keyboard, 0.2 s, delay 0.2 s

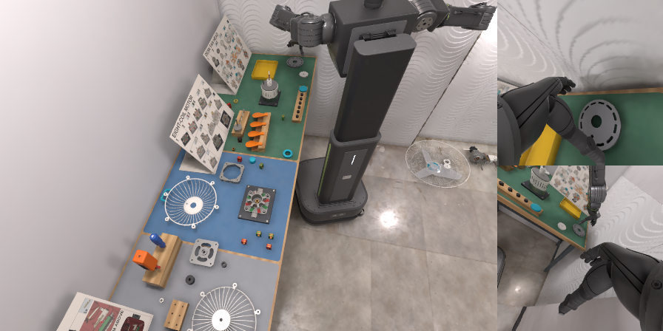R 597 915 1392, 0 100 0, -88 0 48, 81, tips 13 -10 103, 18 89 104, 3 90 105, -11 90 102, -24 88 86. L 211 1046 1577, -1 100 2, 46 2 -89, 81, tips 13 25 94, 18 -104 95, 3 -104 96, -11 -104 93, -24 -99 77. Base. Camera 1127, -8 82 57, 100 9 0

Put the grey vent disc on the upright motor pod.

L> f12
